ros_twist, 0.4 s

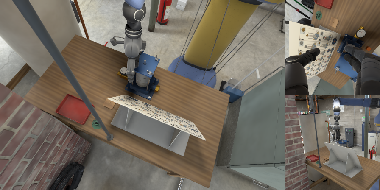R 776 -384 268, 24 8 -97, -92 -30 -25, 76, tips 0 -50 176, 15 47 177, -15 49 178. Base. Camera 1148 -216 900, -40 -11 -91, -39 92 6

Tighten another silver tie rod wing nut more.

twist: {linear: {x: 0.004, y: -0.037, z: -0.018}, angular: {x: 0.01, y: 0.01, z: -0.83}}
gripper: {position: 0.077}
thumb: {thumb_x: 0.000, thumb_y: 0.000, thumb_z: 0.000}
index: {index_x: 0.000, index_y: 0.004, index_z: 0.002}
middle: {middle_x: 0.000, middle_y: 0.000, middle_z: 0.000}
cmd_vel: {linear: {x: 0.000, y: 0.000}, angular: {z: -0.002}}
